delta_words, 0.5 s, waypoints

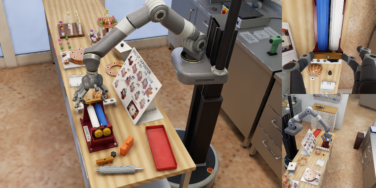R -209 1166 1347, -3 100 -2, -95 -3 -32, 84, tips 0 -57 176, 30 95 176, 0 49 178, -30 96 176. Base. Camera 1333, 3 64 77, 100 -5 0

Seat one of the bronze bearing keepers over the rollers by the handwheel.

R down 6 close 15t500509500i500500500m500485498r500501499 B500500500
